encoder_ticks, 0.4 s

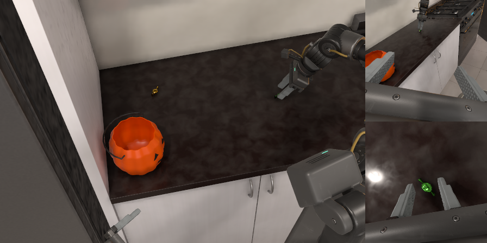R joints 55 95 -63 90 -55 16 -114, 428 -652 33, 45 21 -87, 42 -91 0, 42. L joints 62 51 -31 134 -53 24 -113, 392 106 272, -4 -96 -29, -89 16 -42, 110. Torso joints 716. Camera 52 378 1160, 40 -50 -77, -82 -57 -7
2670,3130,1328,3073,1426,2234,749,42,2749,2628,1690,3571,1449,2317,766,110,716

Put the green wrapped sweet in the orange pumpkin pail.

2654,3117,1308,3066,1464,2227,752,42,2749,2627,1690,3571,1449,2317,766,110,716
